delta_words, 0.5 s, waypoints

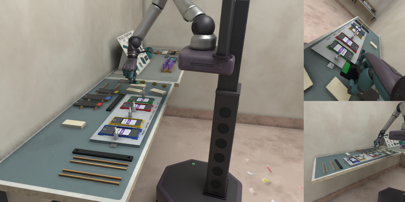R -105 489 1444, 0 100 1, -19 1 -98, 33, tips 15 14 111, 16 80 112, 6 45 63, -10 43 56, -22 42 51. Base. Camera 573, 0 39 92, 100 -1 0

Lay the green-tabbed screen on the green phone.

R right 73 down 24 near 109 tipaway 0 close 16t500505499i501494499m500500500r500499501l500500500 B500500500
